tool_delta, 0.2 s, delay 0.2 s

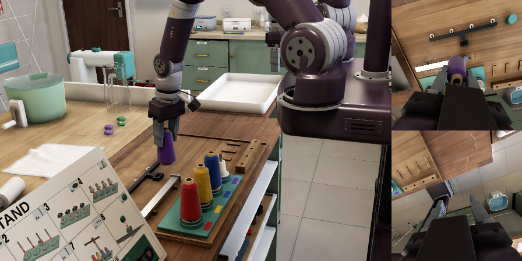R 273 372 1478, 0 100 -1, 52 1 86, 62. L -107 479 1125, -12 99 10, 69 1 72, 43. Base. Camera 650, -2 38 93, 100 4 0

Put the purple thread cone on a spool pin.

R500500500500500500500 L442578463496500519490 B500500500
